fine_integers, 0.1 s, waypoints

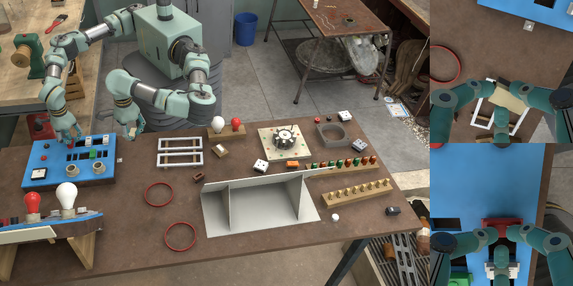R 559 50 877, 2 1 -100, -86 -50 -2, 14, tips 0 -13 144, 13 7 146, -16 9 147. L 386 292 999, 0 0 -100, 26 -97 0, 22, tips 0 19 146, 15 -9 146, -18 -10 146. Base. Camera 702 1177 1903, -43 -53 -73, -78 62 1
55851,5025,87709,-27086,15597,-172,1437,0,-1255,14389,1294,738,14574,-1562,916,14657,38640,29247,99920,31125,4108,0,2199,0,1906,14622,1543,-851,14638,-1770,-992,14610,0,0,0

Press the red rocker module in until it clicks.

55889,5030,90862,-27352,15438,-15,8850,0,-6352,14533,4689,2617,14598,-3557,2028,14655,38787,29285,99869,31113,4300,13,723,-100,1037,14247,1145,-484,14443,-947,-183,14181,-3,-1,-3
